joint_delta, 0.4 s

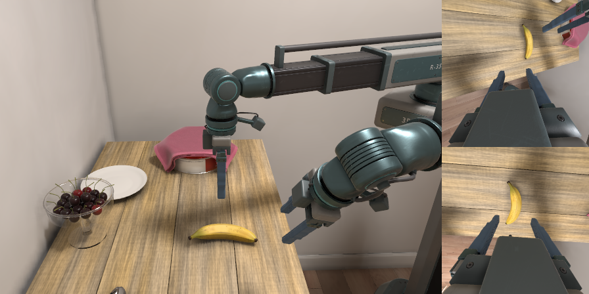R joints 27 125 111 0 -90 20, 622 -456 1024, 0 0 -100, -72 -69 0, 71. L joints -22 141 178 34 -86 -24, 682 -233 1065, -15 -54 -83, -67 -56 48, 48. Torso joints 774. Camera 1157 42 1499, -65 -61 -46, -68 73 0

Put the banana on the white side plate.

L500500500500500500500 T452
